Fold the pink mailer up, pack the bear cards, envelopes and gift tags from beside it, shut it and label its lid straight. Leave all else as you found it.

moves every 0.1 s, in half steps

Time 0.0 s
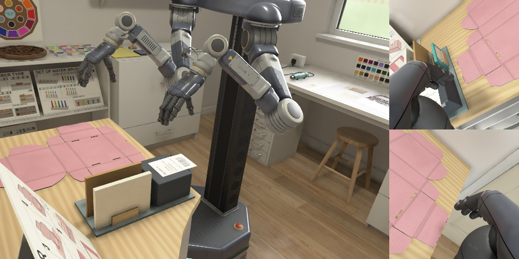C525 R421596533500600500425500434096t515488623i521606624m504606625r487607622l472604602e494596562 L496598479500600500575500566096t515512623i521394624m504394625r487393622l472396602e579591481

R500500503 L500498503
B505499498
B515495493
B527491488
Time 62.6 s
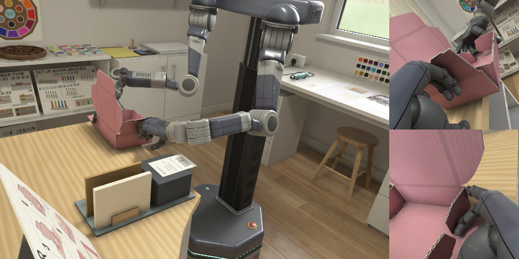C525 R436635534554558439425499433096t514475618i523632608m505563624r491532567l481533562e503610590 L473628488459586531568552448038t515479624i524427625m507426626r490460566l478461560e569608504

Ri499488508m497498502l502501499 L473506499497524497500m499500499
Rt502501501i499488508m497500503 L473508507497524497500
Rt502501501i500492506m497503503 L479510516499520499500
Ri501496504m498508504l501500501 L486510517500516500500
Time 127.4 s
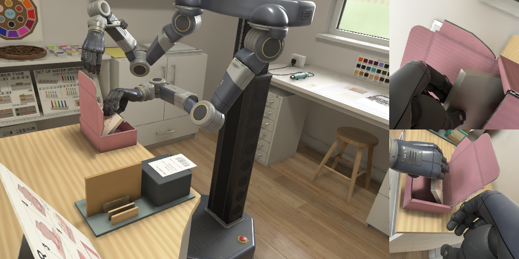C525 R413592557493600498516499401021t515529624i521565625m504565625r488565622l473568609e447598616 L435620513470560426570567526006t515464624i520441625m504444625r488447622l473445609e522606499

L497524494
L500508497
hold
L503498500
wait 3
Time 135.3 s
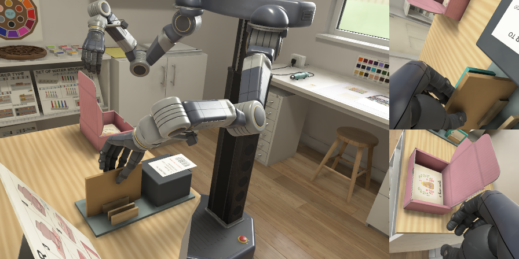C525 R414592557493600498516500401021t515529624i521565625m504565625r488565622l473568609e446598616 L464615416465591478552499415005t515466625i521445627m504446626r488447622l472445609e544585455

Lt500495498i499505498m500501499r500504499l501505500
Lt501486495i499508496m500501498
Lt502478492i499512496m500502498r500502500
Lt502478492i499512495m500504498r501503499
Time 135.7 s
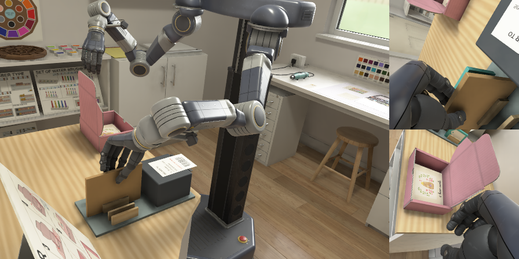C525 R414592557493600498516500401021t515529624i521565625m504565625r488565622l473568609e446598616 L464615415465591478552499415003t516464624i521446626m504446625r487449622l473449609e544585455

Li499513495r501504498
Lr501505498
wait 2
L501468501
L501436501
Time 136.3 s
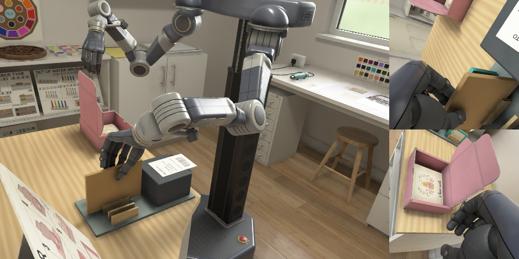C525 R414592557493600499516500401021t515529624i521565625m504565625r488565622l473568609e446598616 L464610415465591477552499415003t516464624i521446626m504447625r488450622l473449609e544584454

L504424504
L510426507501500501500
L513428510
L513430510
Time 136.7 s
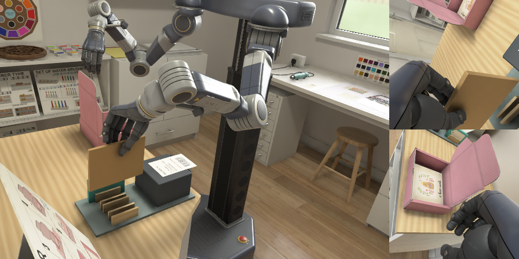C525 R414592557493600498516500401021t515529624i521565625m504565625r488565622l473568609e446598616 L466594417464591478552500415003t516464624i521445626m504447624r488450622l473449609e544579451

L514430511
L516434513
L511460508
L506486503
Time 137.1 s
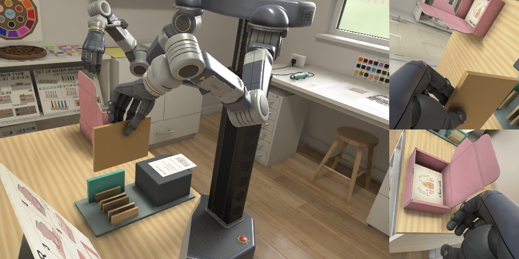C525 R414592557493600498516500401021t515529624i521565625m504565625r488565622l473568609e446598616 L468583419464591478552500415003t516464624i521445626m504447624r488450622l473449609e544575449

hold
L500500500
L500500508499498501500
L500500545499486504500
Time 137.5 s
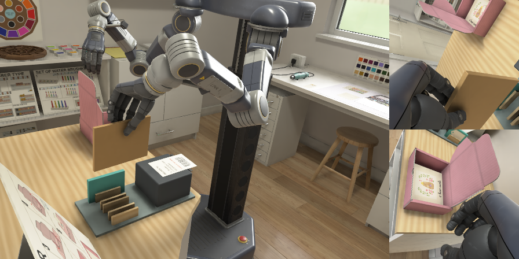C525 R414592557493600499516500401021t515529624i521565625m504565625r488565622l473568609e446598616 L468583420464590477554500416003t516464624i521445626m504447624r488450622l473449609e544575450

L500502582500474508500t500479492m500502499e528572534
L502504603501470513500
L501504610501468513500
L499504612503466511500
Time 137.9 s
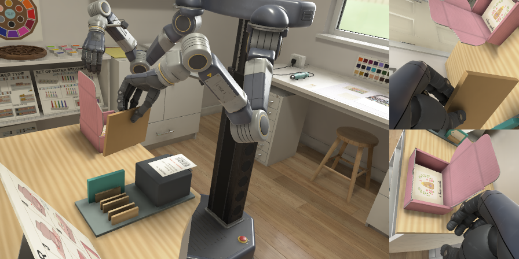C525 R414592557493600498516500401021t515529624i521565625m504565625r488565622l473568609e446598616 L468584442463587468572506431003t516464624i521445626m504447625r488450622l473449609e550593459

L498502610504468513500
L498502610503468514500
L499504612501468513500
L499504612501468513500
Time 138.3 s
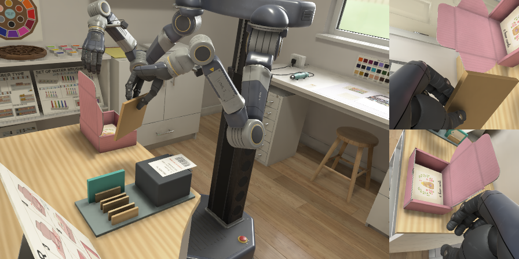C525 R414592557493600498516500401021t515529624i521565625m504565625r488565622l473568609e446598616 L467585467464584460586515452003t516464624i521445626m504447625r488450622l473449609e551605473

L498502610501466513500
L492502608503464511500
L485504603501462513500
L465504586501458516500
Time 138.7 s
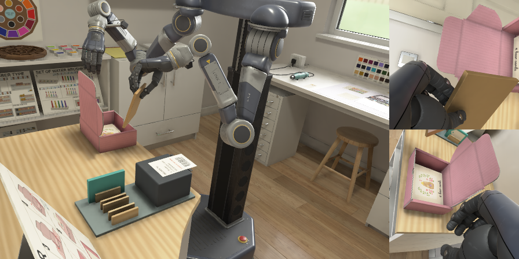C525 R414592557493600498516500401021t515529624i521565625m504565625r488565622l473568609e446598616 L464586490468582452594524478003t516464624i521445626m504447625r488450622l473449609e546611485

L441502568503456517500
L425504553501456516500i499514494r501505498
L418504546500456517500
L415502543502456518500e408458524
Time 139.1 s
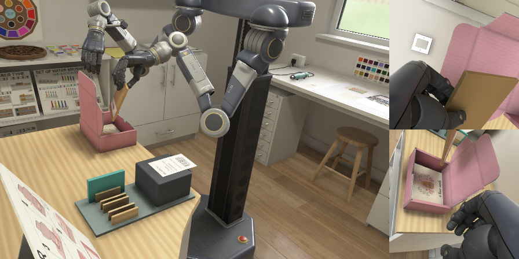C525 R413592557493600499516500401021t515529624i521565625m504565625r488565622l473568609e446598616 L447587501476579443593536511003t516464624i521445626m504447625r488451622l473449609e528607490

L417504541502456518500e410454534
L434522544497460523500e437470544
L456546547494466528500
L492570542489478531500
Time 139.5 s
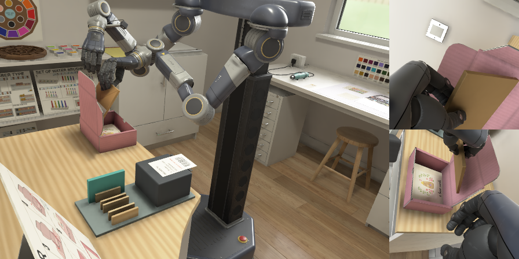C525 R413592557493600498516500401021t515529624i521565625m504565625r488565622l473568609e447598616 L434594511480573435578552534003t516464624i521445626m504447625r488451622l473449609e514600499

L526588534483492528500
L528574520485500521500
L511548503492502514500
L499536496494500509500
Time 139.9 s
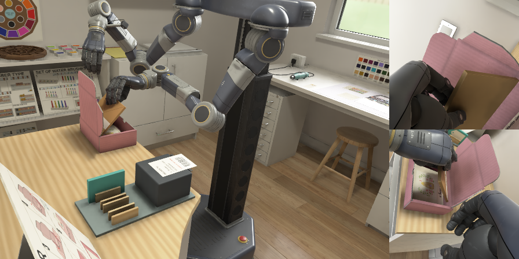C525 R414592557493600498516500401021t515529624i521565625m504565625r488565622l473568609e447598616 L437609514471563428569566530003t516464624i521445626m504447625r488451622l473450609e523607502

L496534496494500506500
L497534497494500506500
L499534496496500507500
L500532497496500507500t499479492m501501500r500505497
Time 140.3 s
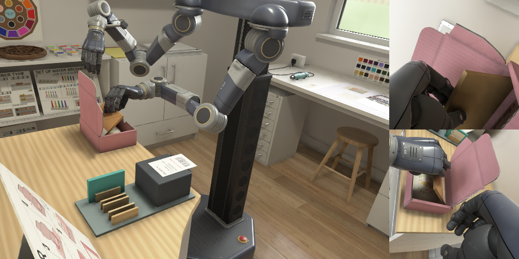C525 R413592557493600498516499401021t515529624i521565625m504565625r488565622l473568609e447598616 L435616513468558425566571527003t516464624i521445626m504447625r488451622l473450609e525608502

L500532497496500507500
L500522497497500506500
hold
hold
hold
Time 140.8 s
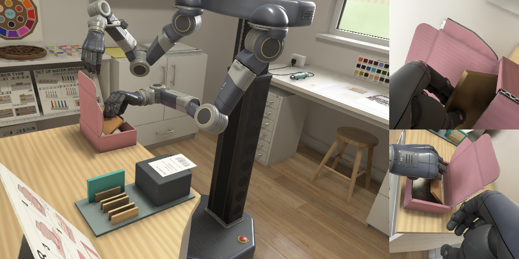C525 R413592557493600498516499401021t515529624i521565625m504565625r488565622l473568609e447598616 L435620513466556424563573526003t516464624i521445626m505447625r487451622l473450609e526609503

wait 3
L504498499
hold
L503498500
hold
L501498499501500499500t499487496i499508497r501503499
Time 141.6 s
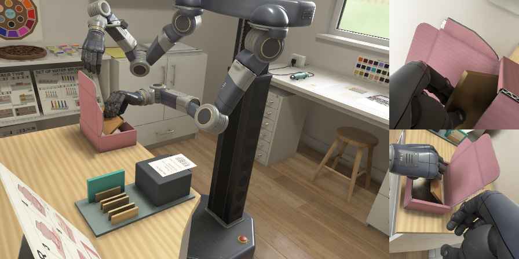C525 R413592557493600498516500401021t515529624i521565625m504565625r488565622l473568609e447598616 L435620513466556424563573526003t516464624i521445626m505447625r487451622l473450609e526609503

L500496497504500493500t500498500i500501500m500501500r500501500
L499494499508500489500t500501500i500499500m500499500r500499500l500499500
L497496497513500484500t500502500i500498500m500497500r500497500l500497500e487492496
L497500497514500480500t500503500i500497500m500495500r500497499l500496500
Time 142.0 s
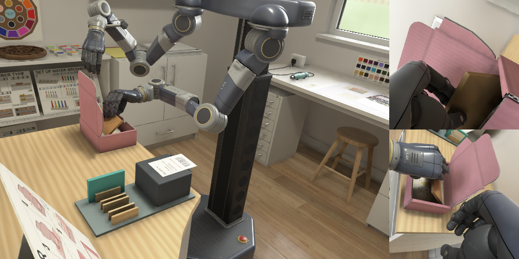C525 R413592557493600498516499401021t515529624i521565625m504565625r488565622l473568609e447598616 L434620512471563428569566530007t516466625i521443626m505446625r487450622l473448609e524608502

L499504496517500477500t500505499i500491500m500492500r500493500l500491500
L497506497520500474500t500512499i500485499m500488500r500483501l500481500
L499508499520500474500t499510500i500489499m500488500r500485500l500485500
L506508503518500476500r501491499l501492500
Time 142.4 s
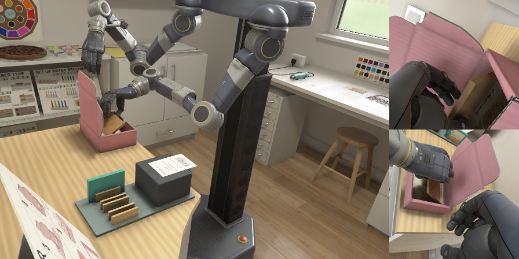C525 R413592557493600498516500401021t515529624i521565625m504565625r488565622l473568609e447598616 L434622512485577438580546538030t516477624i521430625m505433625r487434622l473431610e522607502

L517504511517500477500i500499500r501495500l500496500
L521500515515500482500
L518496513511500486500m499500500
L514492508508500489500r500499500
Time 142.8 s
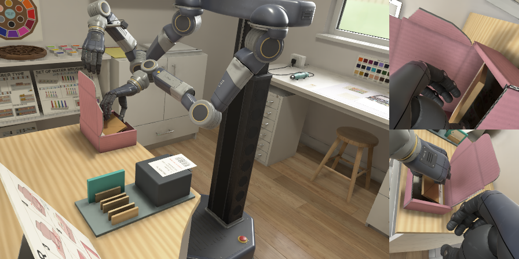C525 R413592557493600498516499401021t515529624i521565625m504565625r488565622l473568609e447598616 L438623515497585447586530542035t515479625i521429625m504429625r488430622l473427610e520606503

L511488506
L513478507
L520464511t500498500
L524444507499504499500
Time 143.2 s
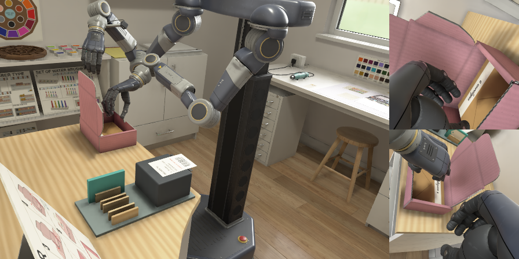C525 R413592557493600498516500401021t515529624i521565625m504565625r488565622l473568609e447598616 L441618517499586449586527543034t515479625i521429625m504429625r488429622l473427610e519605504

L527418493499512499500
L534410472499524496500e503494463
L548428452497540492500e532508448
L559446440494550489500e561520445
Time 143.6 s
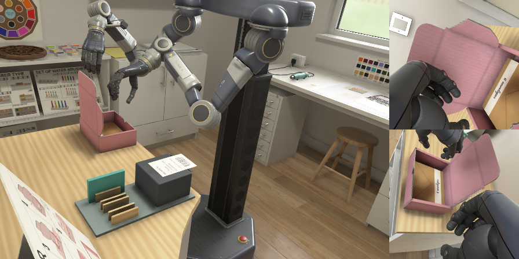C525 R413592557493600498516499401021t515529624i521565625m504565625r488565622l473568609e447598616 L448601512492585448594524525033t515477625i521429625m504429625r487429622l473427610e522605497

L561454439494552489500
L561456439496552490500
L559456437496552490500
L552464430493552490500
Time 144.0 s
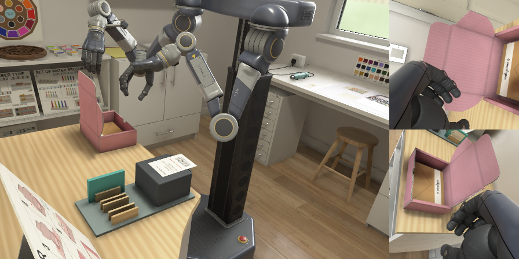C525 R414592557493600498516499401021t515529624i521565625m504565625r488565622l473568609e447598616 L460591498478585451597517484033t515477625i521429625m504429625r487429622l473427610e536609488

L536482412493550490500
L522498395496546490500
L504514385497540492500
L491528384497536494500
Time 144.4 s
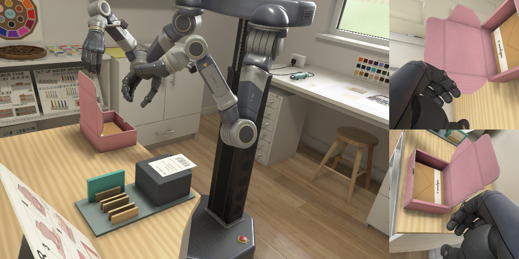C525 R414592557493600498516499401021t515529624i521565625m504565625r488565622l473568609e447598616 L464590476468585458587509451033t515477625i521429625m504429625r487429622l473427610e547609480

L487532386497534494500
L487532386497532494500
L487530386497532494500
L487532386497534494500
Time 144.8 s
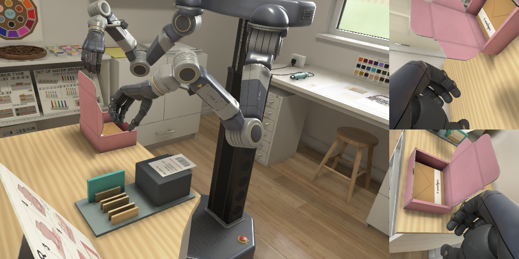C525 R414592557493600498516499401021t515529624i521565625m504565625r488565622l473568609e447598616 L461597450462586465572504431033t515477625i521429625m504429625r487429622l473427610e549603471

L487532386497534494500
L488542395496530496500
L491566421496522496500
L494570449497514497500
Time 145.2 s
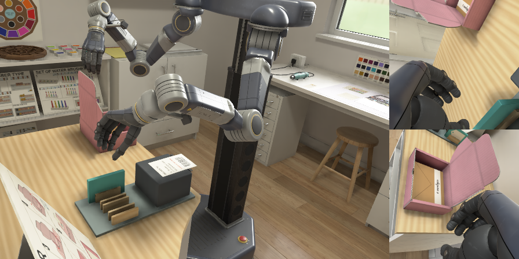C525 R414592557493600498516500401021t515529624i521565625m504565625r488565622l473568609e447598616 L458608428458587473555500416033t515477625i521429625m504429625r487429622l473427610e545593461

L498540479
L503510497
L504500501499500499500
hold
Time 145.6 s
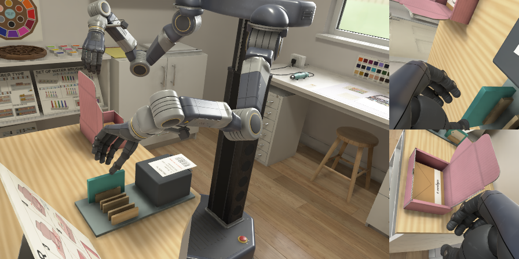C525 R414592557493600498516500401021t515529624i521565625m504565625r488565622l473568609e447598616 L457613425458587474552499415033t515477625i521429625m504429625r487429622l473427610e544592461

hold
hold
hold
L500500503
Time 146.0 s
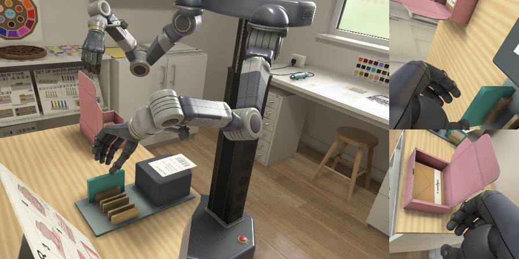C525 R414592557493600498516500401021t515529624i521565625m504565625r488565622l473568609e447598616 L457613425458587473552499415033t515477625i521429625m504429625r487429622l473427610e544592460

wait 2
L501498501
hold
L501500501
L501518501
L501540499501502501500
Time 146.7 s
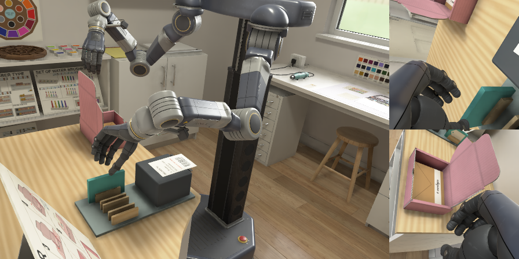C525 R414592557493600498516500401021t515529624i521565625m504565625r488565622l473568609e447598616 L457615425458587474552499415033t515477625i521429625m504429625r487429622l473427610e544592461

L501552499
L501552501
L501534501
L501512501
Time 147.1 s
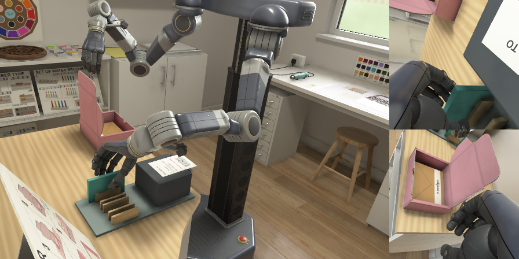C525 R414592557493600498516500401021t515529624i521565625m504565625r488565622l473568609e447598616 L457625425457587475551500414033t515477625i521429625m504429625r487429622l473427610e544595463

hold
hold
Lt500497500i500503500m500502500r500503500l500501500
Lt500494500i500505500m500505500r500506500l500504500
Lt500494500i500505500
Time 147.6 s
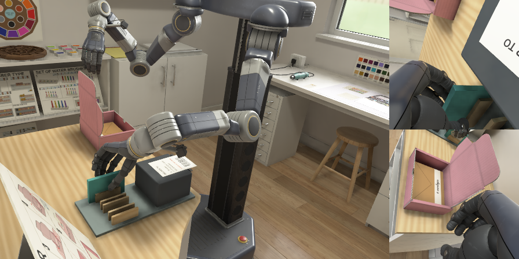C525 R414592557493600498516500401021t515529624i521565625m504565625r488565622l473568609e447598616 L457626425457587474551500414027t515474625i521432625m504432625r487432622l473429610e544595463

Lt500495500i500505500m500505500r500506500l500505500
Lt500495500i500505500m500505500r500506500l500505500
Lt500495500i500505500m500505500r500506500l500506500
Lt500495500i500505500m500505500r500506500l500506500
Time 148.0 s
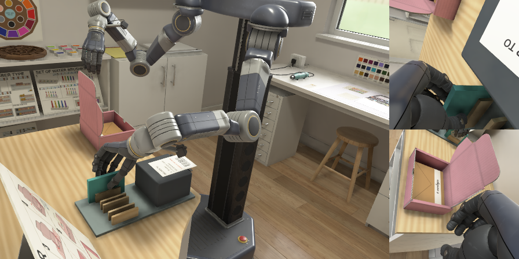C525 R414592557493600498516500401021t515529624i521565625m504565625r488565622l473568609e447598616 L457626425457587474551500414014t515468625i521438626m504438625r487440622l473436610e544595463

Lt500495500i500505500m500505500r500506500l500506500
Lt500495500i500506500m500505500r500506500l500506499
Lt500499500i500501500m500505500r500505499l500506499
Lm500505500r500501499l500506500
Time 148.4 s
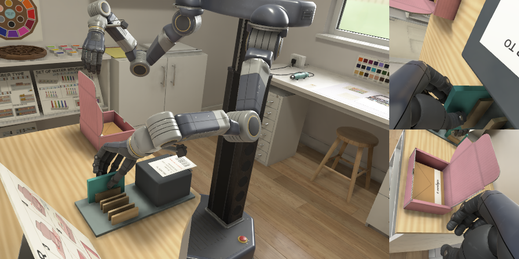C525 R414592557493600498516500401021t515529624i521565625m504565625r488565622l473568609e447598616 L457626425457587474551500414007t515466625i521442626m504444626r487446622l472443609e544595463

Lt500495499i500504499m500501500r500501499l500505500
Lt501485496i500508498m501501499
Lt502478492i499511496m501504497r501502499
Lt502475490i499513495m501506497r501503499
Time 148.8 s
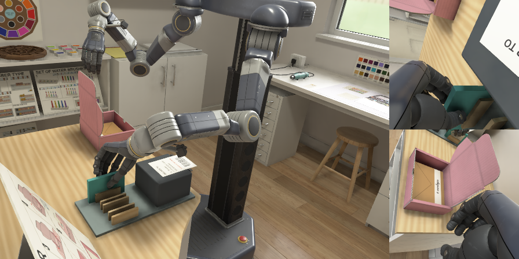C525 R414592557493600498516500401021t515529624i521565625m504565625r488565622l473568609e447598616 L457626425457587474551500414005t515464625i521443626m504444626r487446622l472448609e544595463

Lm500506497
Lt502477491
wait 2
L503466503
L503432503e503480480
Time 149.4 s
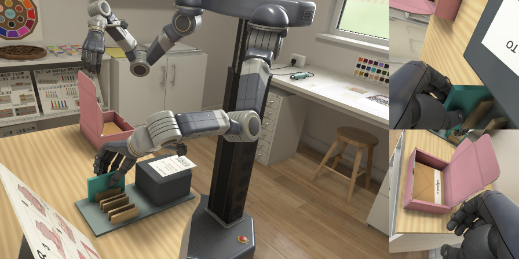C525 R414592557493600498516500401021t515529624i521565625m504565625r488565622l473568609e447598616 L457623425457587474551500414004t516463625i522443626m504445625r488446622l472448609e544595463

L507418504
L514422508
L520424514
L521432515
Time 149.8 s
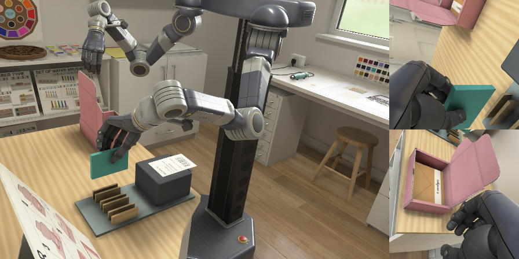C525 R414592557493600498516500401021t515529624i521565625m504565625r488565622l473568609e447598616 L459606427457587474551500414004t516463625i522443626m504445625r488447622l472448609e545591459

L513460510
L504486504
hold
hold
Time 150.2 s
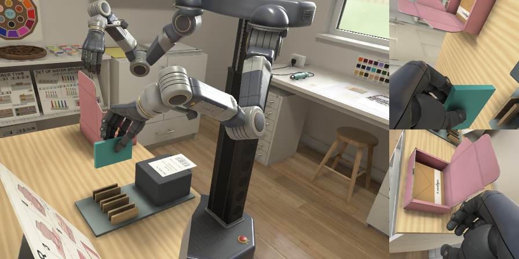C525 R414592557493600498516500401021t515529624i521565625m504565625r488565622l473568609e447598616 L461601428457587474551500414004t516463625i522443626m504445625r488447622l472448609e546590458

L506490545500484506500
L510480592500468511500
L512474613501462516500
L512474613501460516500
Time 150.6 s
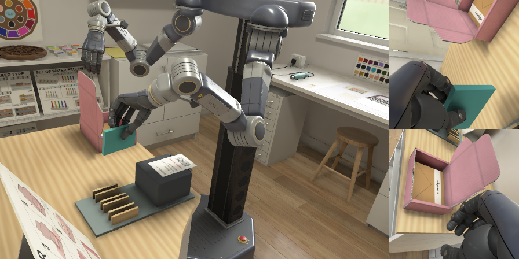C525 R414592557493600499516500401021t515529624i521565625m504565625r488565622l473568609e447598616 L462597444457584466567505426004t516463625i522443626m504445625r488447622l472448609e550602469

L510474612501460516500
L509474613503460514500
L509476613503460514500
L510474612501460516500
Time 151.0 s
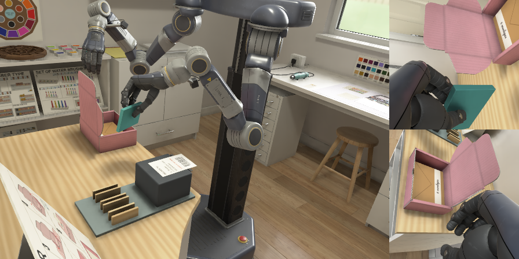C525 R414592557493600498516500401021t515529624i521565625m504565625r488565622l473568609e446598616 L464592468460580454586514450004t516463625i522443626m504445625r488447622l472448609e552612485

L506476610501460516500
L499480606501458516500
L478490588503454517500
L451500570503452517500
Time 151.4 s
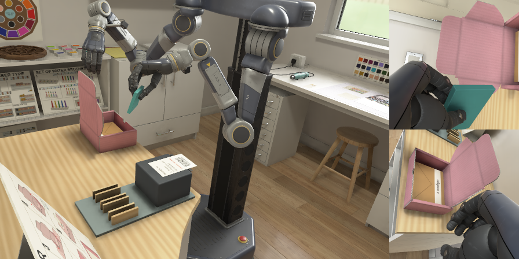C525 R414592557493600498516500401021t515529624i521565625m504565625r488565622l473568609e446598616 L463588491468576444595526480004t516463625i522443626m504445625r488447622l472448609e547615494

L427512554502454518500
L414518544502454518500
L411520541502454518500t501478491i498514494r500504498e401458512
L413520540503454520500
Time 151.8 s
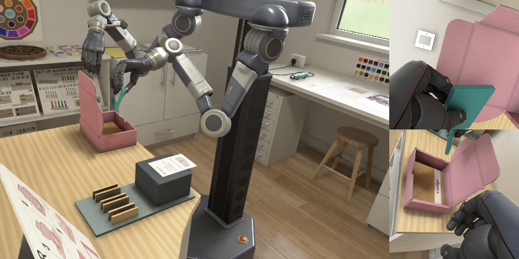C525 R413592557493600499516500401021t515529624i521565625m504565625r488565622l473568609e446598616 L445592501480573435591538515004t516463625i521443626m504445625r488447621l472448609e527608496

L422534541499456524500
L439552544496462527500
L479576538489476531500
L516592530482490533500
